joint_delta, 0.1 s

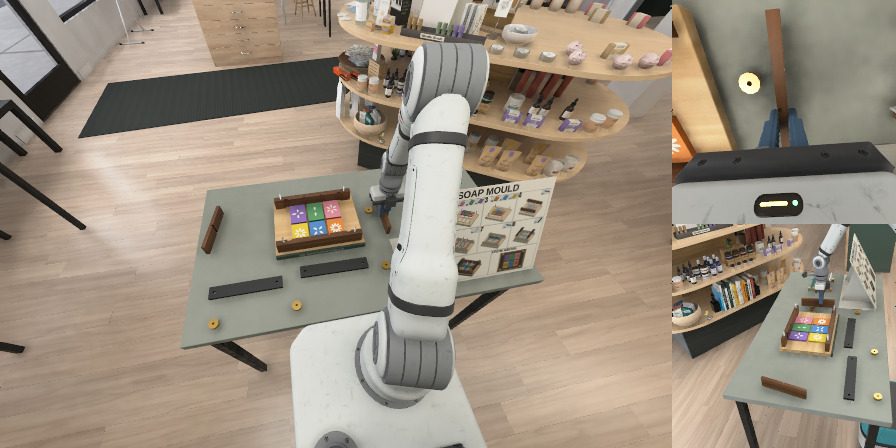R joints 16 40 113 0 28 -15, 532 -134 860, 0 0 -100, 0 -100 0, 11. Torso joints 540. Base. Camera -3 137 1563, 59 -11 -80, -18 -98 0

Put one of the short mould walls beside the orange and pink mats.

R499465501500534500489
